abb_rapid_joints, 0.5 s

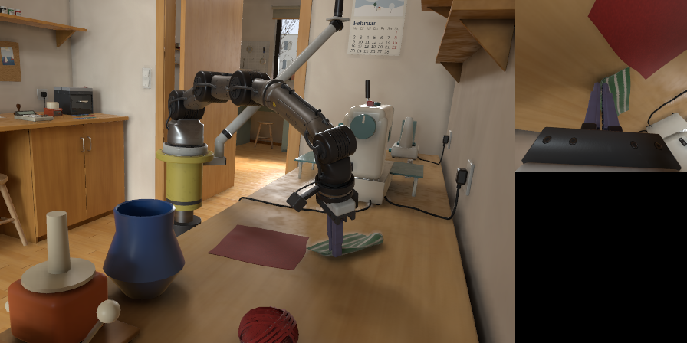R joints -11 71 9 32 19 81 -82, 573 185 25, -25 28 -93, -97 1 26, 3. Camera 1186 -254 341, -90 38 -22, 37 92 6
MoveAbsJ [-10.5,70.5,9.3,31.6,19.2,80.6,-82.0], vmax, fine, tool0;
g_MoveTo 2.7;

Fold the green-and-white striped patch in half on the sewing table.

MoveAbsJ [-14.1,61.2,8.8,37.1,14.1,85.2,-67.5], vmax, fine, tool0;
g_MoveTo 4.1;
